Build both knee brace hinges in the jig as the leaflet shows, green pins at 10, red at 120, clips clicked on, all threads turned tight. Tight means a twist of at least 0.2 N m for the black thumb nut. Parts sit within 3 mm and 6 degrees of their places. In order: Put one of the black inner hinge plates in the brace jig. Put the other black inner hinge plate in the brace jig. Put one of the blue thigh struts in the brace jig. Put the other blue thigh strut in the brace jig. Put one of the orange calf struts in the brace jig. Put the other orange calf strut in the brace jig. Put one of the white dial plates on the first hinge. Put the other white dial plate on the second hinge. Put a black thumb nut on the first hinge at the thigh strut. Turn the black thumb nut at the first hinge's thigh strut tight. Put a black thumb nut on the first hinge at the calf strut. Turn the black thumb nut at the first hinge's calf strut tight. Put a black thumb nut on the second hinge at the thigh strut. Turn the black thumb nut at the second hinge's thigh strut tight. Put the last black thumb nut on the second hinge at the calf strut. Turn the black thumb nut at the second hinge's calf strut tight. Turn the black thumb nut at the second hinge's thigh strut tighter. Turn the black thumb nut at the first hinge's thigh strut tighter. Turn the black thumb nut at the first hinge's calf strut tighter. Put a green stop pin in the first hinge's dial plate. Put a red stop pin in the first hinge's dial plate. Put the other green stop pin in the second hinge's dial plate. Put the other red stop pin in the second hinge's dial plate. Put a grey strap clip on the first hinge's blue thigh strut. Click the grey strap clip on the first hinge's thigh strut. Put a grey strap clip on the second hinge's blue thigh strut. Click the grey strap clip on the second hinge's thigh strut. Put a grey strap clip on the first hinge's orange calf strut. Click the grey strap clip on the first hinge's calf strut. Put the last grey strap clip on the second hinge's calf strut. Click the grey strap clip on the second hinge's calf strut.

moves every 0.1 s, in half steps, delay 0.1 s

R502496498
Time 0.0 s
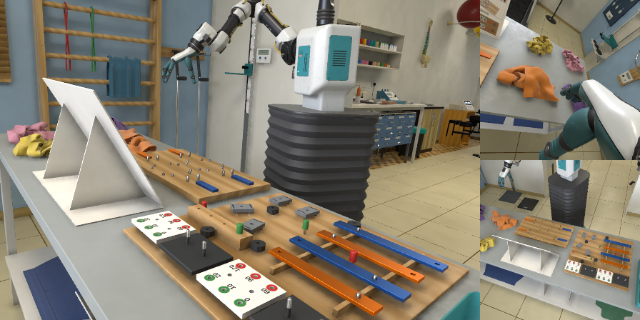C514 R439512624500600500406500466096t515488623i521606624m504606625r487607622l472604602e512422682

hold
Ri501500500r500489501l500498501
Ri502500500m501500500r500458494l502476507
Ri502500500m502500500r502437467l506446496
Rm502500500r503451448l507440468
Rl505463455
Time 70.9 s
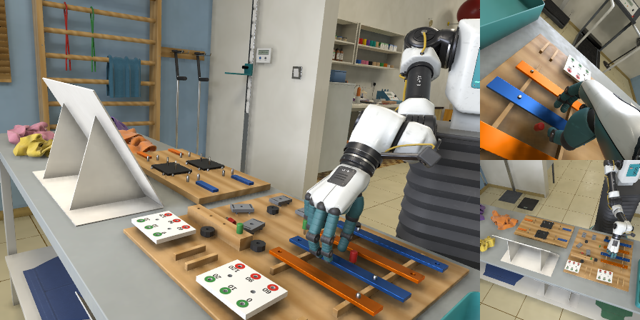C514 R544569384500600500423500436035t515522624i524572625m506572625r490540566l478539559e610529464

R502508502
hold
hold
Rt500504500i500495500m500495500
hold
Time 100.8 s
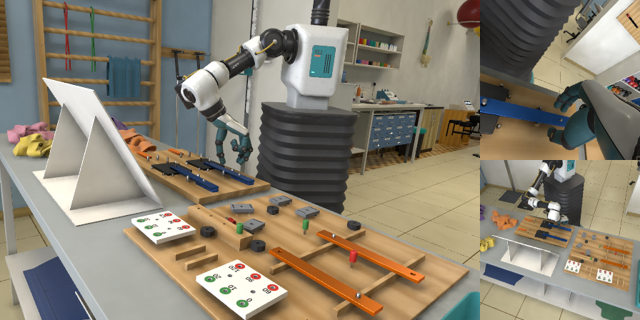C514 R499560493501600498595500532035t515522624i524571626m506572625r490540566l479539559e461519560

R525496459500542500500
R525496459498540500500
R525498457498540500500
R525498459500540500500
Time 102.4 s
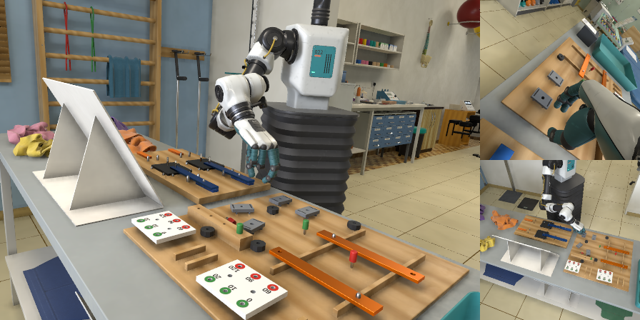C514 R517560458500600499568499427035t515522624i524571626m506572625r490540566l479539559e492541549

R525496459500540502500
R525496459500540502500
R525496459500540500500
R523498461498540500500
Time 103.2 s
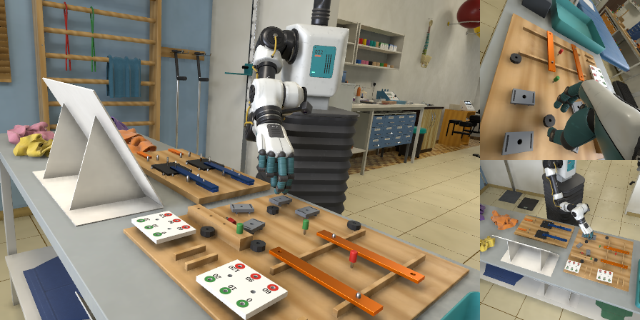C514 R526561441500600500518500402035t515522624i524571626m506572625r490540566l479539559e521543538

R525496459500540500500
R525496459498540500500
R523496459498540500500
R525496459498542500500
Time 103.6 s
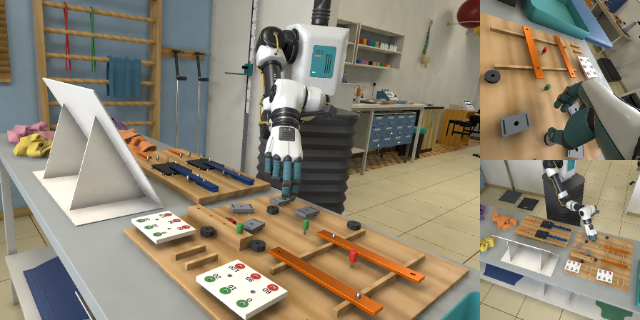C514 R531561432500600500490500400035t515522624i524571626m506572625r490540566l479539559e533539532

R523496459500542500500
R525496459500542500500
R523496461498540502500
R521496470498532500500
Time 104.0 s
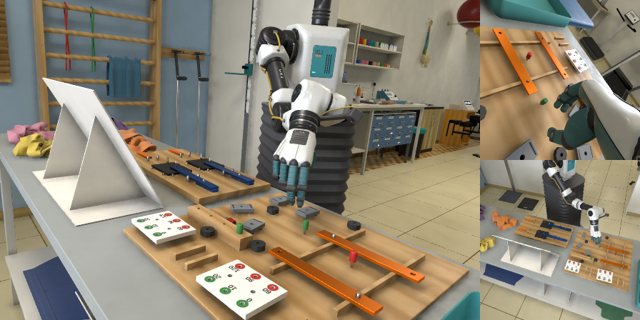C514 R536561423501600500462501408035t515522624i524571626m506572625r490540566l479539559e541531525

R513496481500522500500
R506496491
hold
R500496502498500500500
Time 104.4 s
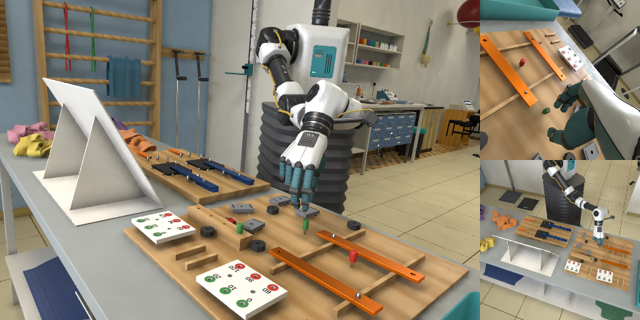C514 R538561419500600501450501413035t515522624i524571626m506572625r490540566l479539559e545524520

hold
hold
B501501499
B506504496
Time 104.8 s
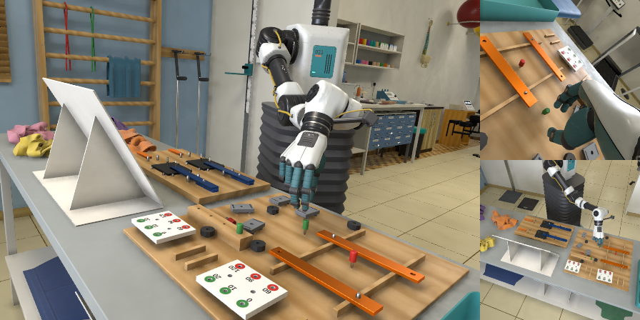C514 R538561419500600500450500413035t515522624i524571626m506572625r490540566l479539559e545525520

B513510491
B520516486
B526521481
B532525477
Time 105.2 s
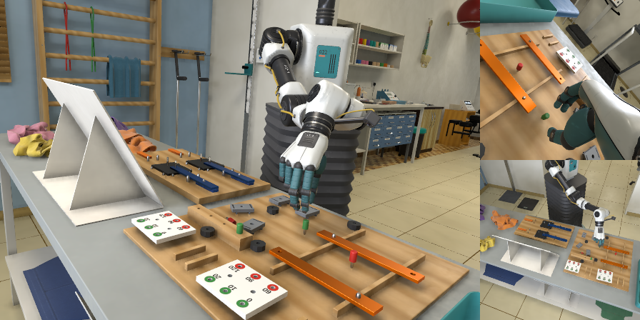C514 R538560416501600500447500415035t515522624i524571626m506572625r490540566l479539559e548525517

B537529473
B542532470
B545534467
B548536465
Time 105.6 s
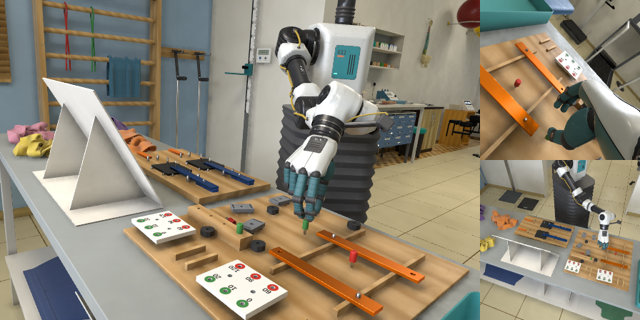C514 R538560405500600500441500419035t515522624i524571626m506572625r490540566l479539559e555525506

B549537465
B550538465
B549537465
B548536466
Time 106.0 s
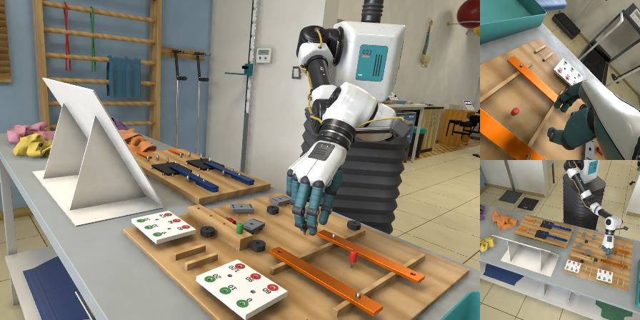C514 R537561389500600500432500427035t515522624i524571626m506572625r490540566l479539559e566525486

R501496504 B545534467
B542532470
B537529473
B531524477
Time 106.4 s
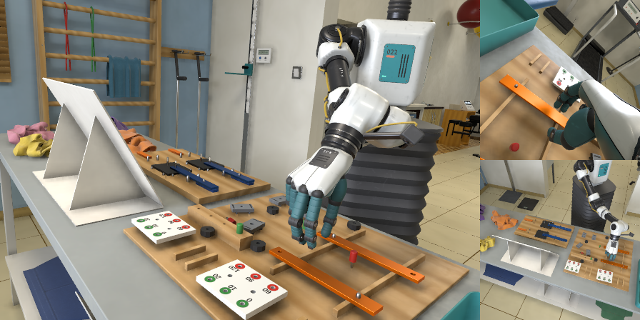C514 R535561379500600500426500432035t515522624i524571626m506572625r490540566l479539559e571525475

B526520481
B519515486
B512510491
B505504496
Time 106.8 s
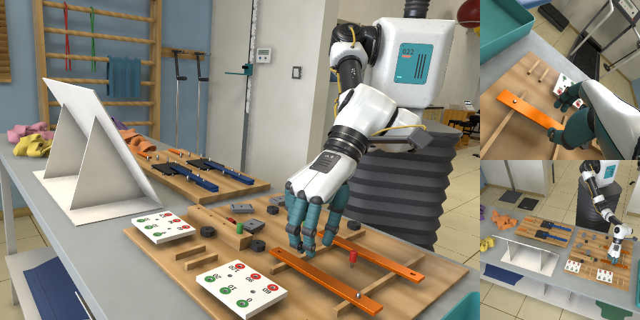C514 R533561373500600500423500436035t515522624i524571626m506572625r490540566l479539559e575525466

hold
hold
hold
hold
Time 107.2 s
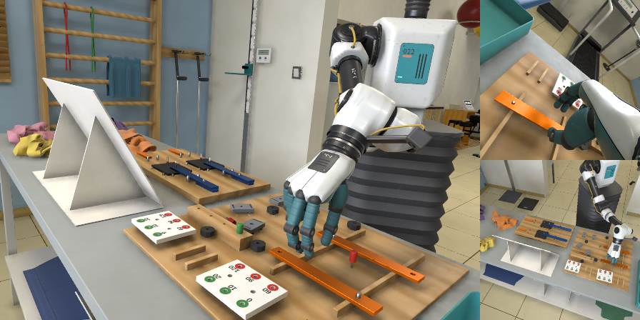C514 R533561373500600500423500436035t515522624i524571626m506572625r490540566l479539559e575525465

hold
hold
hold
hold
hold
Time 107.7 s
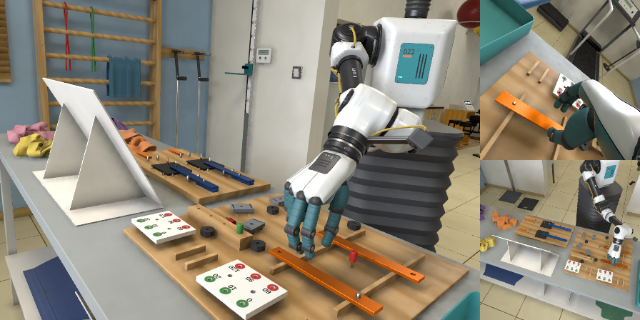C514 R533561372500600500423500436035t515522624i524571626m506572625r490540566l479539559e575525464

hold
R504518501
R506538501
R507546503
R504534501
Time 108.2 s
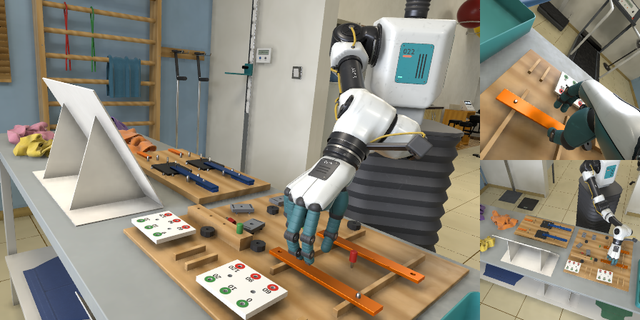C514 R533565372500600500423500436035t515522624i524571626m506572625r490540566l479539559e575525465

R502526502
R502520502
hold
hold
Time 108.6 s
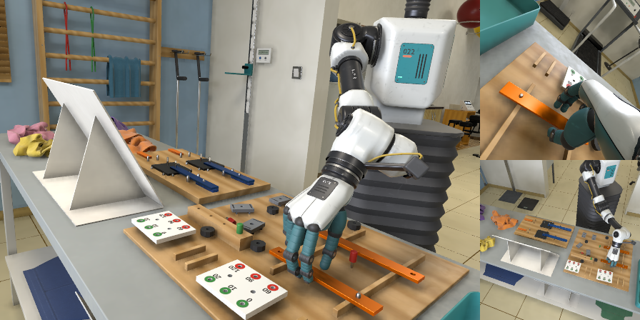C514 R534571372500600500423500436035t515522624i524571626m506572625r490540566l479539559e575526466

hold
R502496502t500505500i500494500m500495500
hold
Rt500505500i500494500m500495500
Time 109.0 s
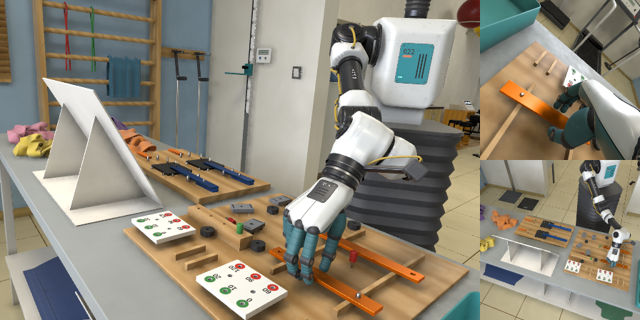C514 R534572372500600500423500436028t515525624i524567626m506568625r490540566l479539559e575526466

Rt500504500i500494500m500495500
Rt500504500i500494500m500495500
Rt500499500i500499499m500495500
Rt500501500i500497499m500499500
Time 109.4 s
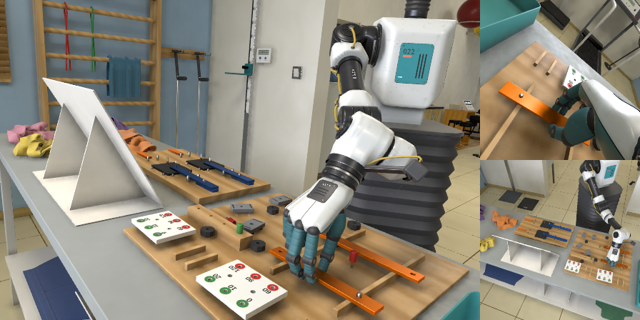C514 R534572372500600500423500436022t515527625i524563626m506564625r490540566l479539559e575526466

Rt501510497i499494498m500497498r500500499
Rt501518495i499491498m500495497r500500497l500500497
Rt502522493i498489497m499492496
Rr500500497
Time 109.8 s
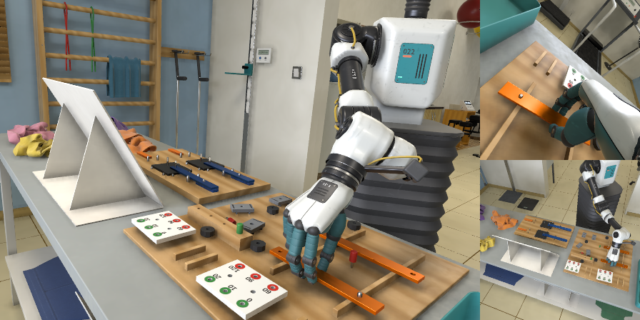C514 R534572372500600500423500436019t515528624i524562626m507563625r490540563l478540557e575526466

Rr500500497l501501498
R502492502i498488496l501501498
R500488502r500500497l501501498
R502472502
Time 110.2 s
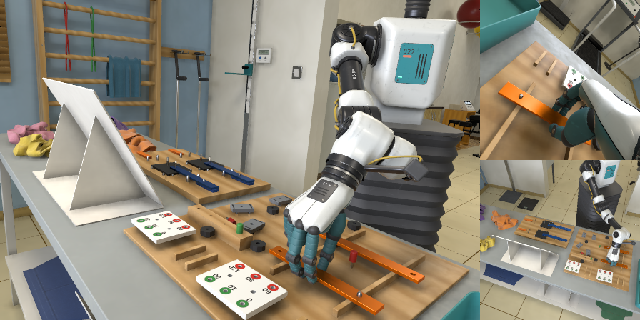C514 R534571372500600500423500436019t515529624i524562626m506563625r490540561l479540555e575526466

R502452502r500501497l500500498
R502436502
R502430502r500501498l500500498
R502444502
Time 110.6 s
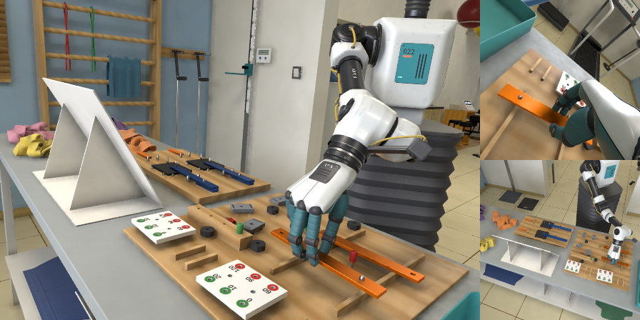C514 R534561372500600499423500436019t515529624i524562626m506563625r490541558l479541552e576525465

R502468502
Rr500501499l500501499
hold
hold
R502496502m500492497r499502499
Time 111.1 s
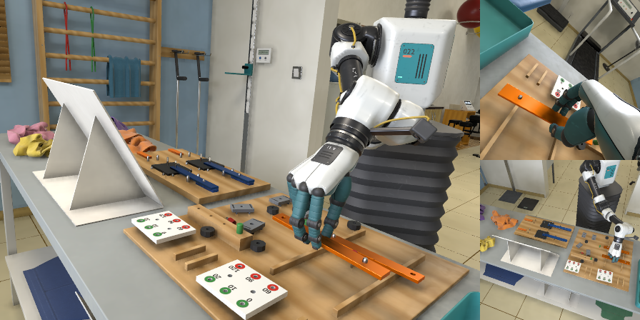C514 R534557372500600500423500436019t515529624i524562626m506563625r490543556l478542551e576524464

hold
R503496504
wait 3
B500500499
B497500493
B493500480
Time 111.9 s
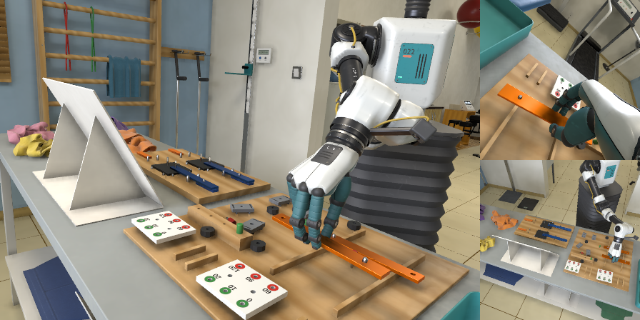C514 R534557373500600500423500436019t515529624i524562626m506563625r490543556l478542551e576525464

B488499465
R503492506500500500500 B483499451
B478500439
R503494504 B475500431
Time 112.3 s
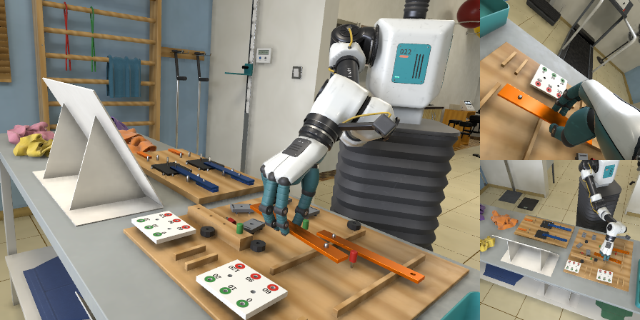C514 R521558386500600500417500444019t515529624i524562626m506563625r490543556l478542551e571525474

B474500425
B473500424
B473500424
B475500428
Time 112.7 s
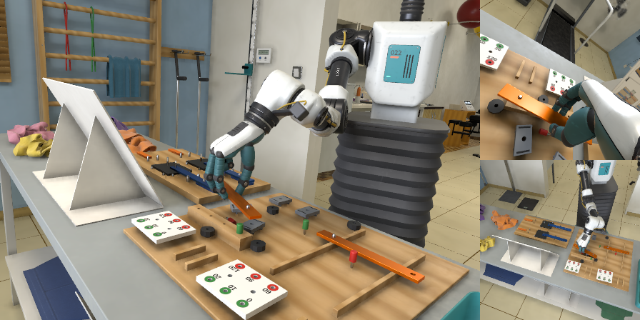C514 R496557422500600500407500462019t515529624i524562626m506563625r490543556l478542551e563524496

B478500436
B481500447
B485500459
B491500474
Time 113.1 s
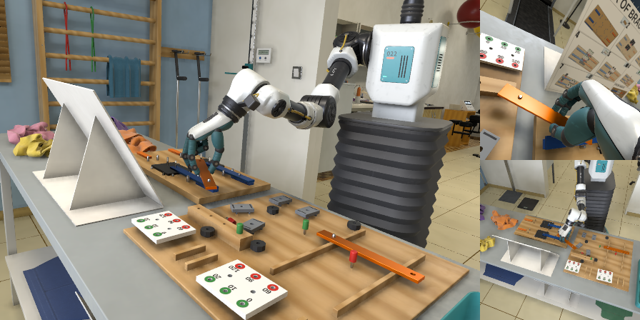C514 R481557457500600500402500480019t515529624i524562626m506563625r490543556l478542551e561524518

B496500488
hold
hold
hold
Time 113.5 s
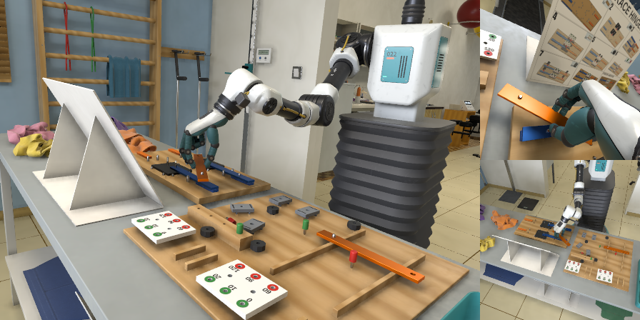C514 R478557466500600500401500485019t515529624i524562626m506563625r490543556l478542551e561524523

hold
hold
hold
hold
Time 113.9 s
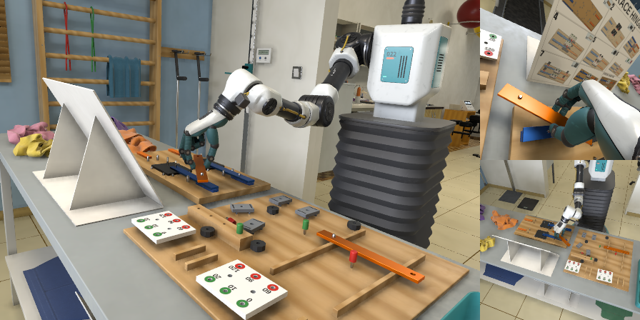C514 R478557466500600500401500485019t515529624i524562626m506563625r490543556l478542551e561524523

hold
R507496507500508500500
R511496514500518500500
R518496521500530500500
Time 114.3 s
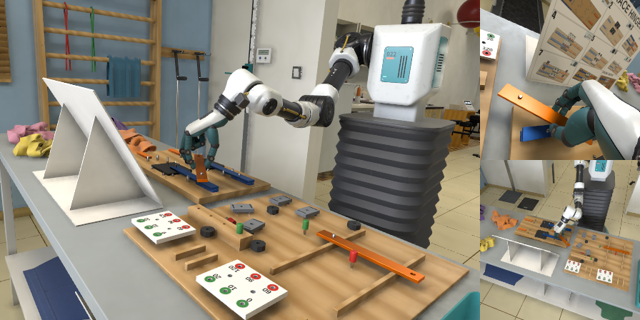C514 R479558467501600500401501488019t515529624i524562626m506563625r490543556l478542551e561524523

R519494525500538500500
R521496527500542500500
R520496529502542502500
R521498529502542502500
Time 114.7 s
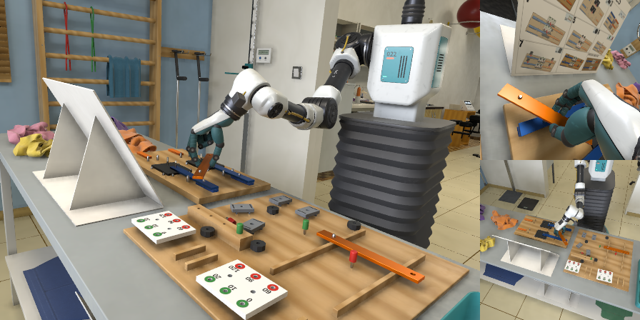C514 R482557472500600499401500514019t515529624i524562626m506563625r490543556l478542551e564526523

R521496529502542500500
R521496529500542500500
R521494529500542500500
R521496529500542500500
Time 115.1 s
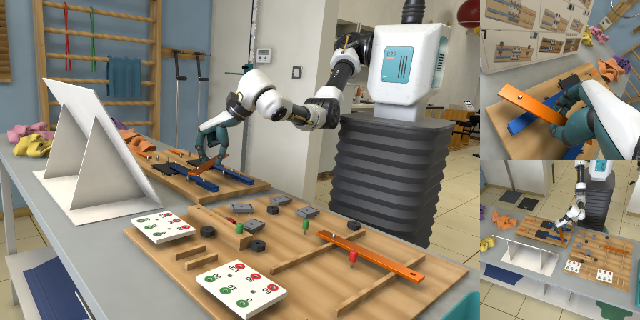C514 R486557478500600500411500545019t515529624i524562626m506563625r490543556l478542551e566526522

R521496529502542500500
R520496529502542500500
R519498527500542500500
R516506523500534500500
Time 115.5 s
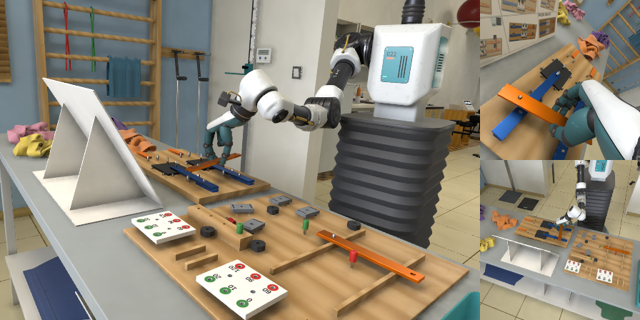C514 R490557484500600500427500569019t515529624i524562626m506563625r490543556l478542551e565525521

R515516518500526500500
R510530510502514500500
R505536505
R502526502
